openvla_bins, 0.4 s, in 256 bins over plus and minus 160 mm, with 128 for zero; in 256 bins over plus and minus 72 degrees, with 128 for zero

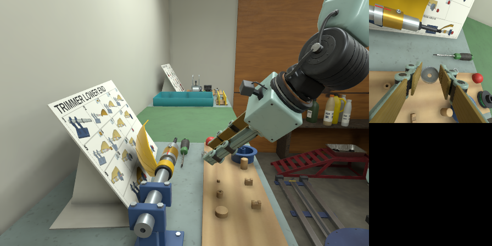R 83 72 630, -52 54 66, 31 -60 73, 42. Base. Camera 347, -1 -96 -28

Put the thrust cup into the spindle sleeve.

108 113 143 156 113 96 46 128 128 128
